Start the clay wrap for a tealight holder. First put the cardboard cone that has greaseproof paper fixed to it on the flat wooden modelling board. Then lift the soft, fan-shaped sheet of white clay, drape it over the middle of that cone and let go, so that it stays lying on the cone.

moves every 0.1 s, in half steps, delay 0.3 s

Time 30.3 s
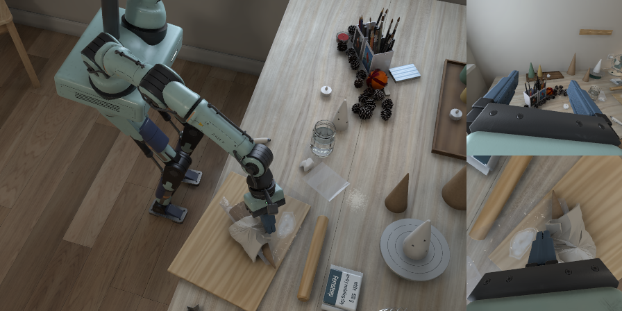C554 R515845445516593468411500455000e447765502 L532760642587508451450516415094e417717665

hold
hold
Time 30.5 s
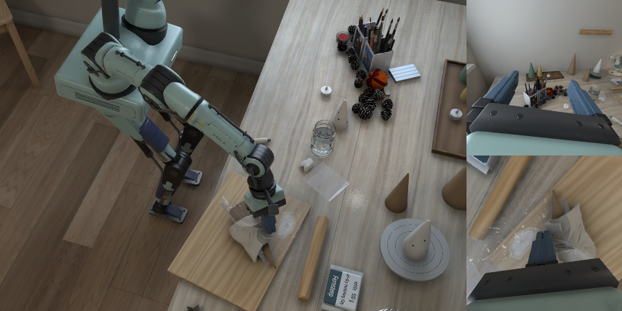C554 R515845445515594469411500455000e447765502 L532760642587508451450516415094e417717665

hold
R513504506501500498526
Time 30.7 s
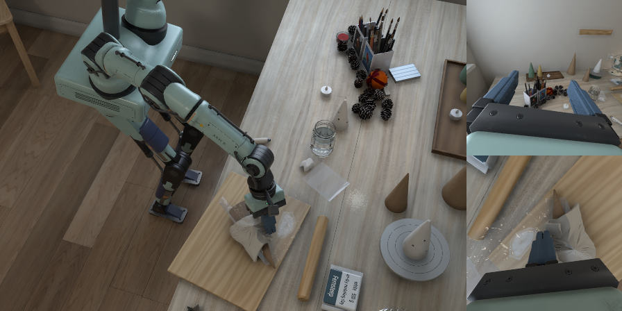C554 R515846445515594469411500455000e447766502 L532760642587508451450516415094e417717665

R526498511
R528494512
R519492507500500500500
